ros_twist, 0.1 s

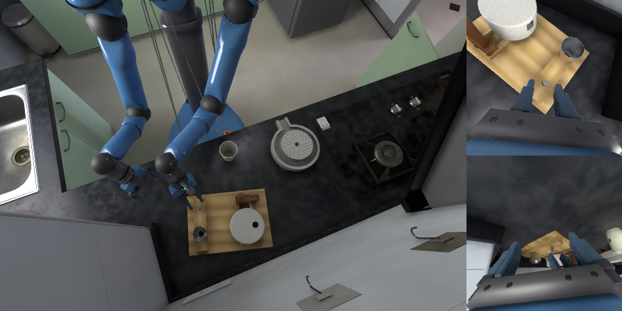R 559 -207 101, 32 48 -82, -83 56 0, 94. L 632 -57 84, 51 25 -82, 44 -90 0, 40. Base. Camera 786 73 1036, -32 5 -95, 17 99 0

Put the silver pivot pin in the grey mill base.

right_twist: {linear: {x: 0.000, y: 0.000, z: 0.000}, angular: {x: 0.00, y: 0.00, z: 0.00}}
right_gripper: {position: 0.094}
left_twist: {linear: {x: 0.024, y: 0.016, z: -0.057}, angular: {x: 0.00, y: 0.00, z: 0.00}}
left_gripper: {position: 0.040}
cmd_vel: {linear: {x: 0.000, y: 0.000}, angular: {z: 0.00}}
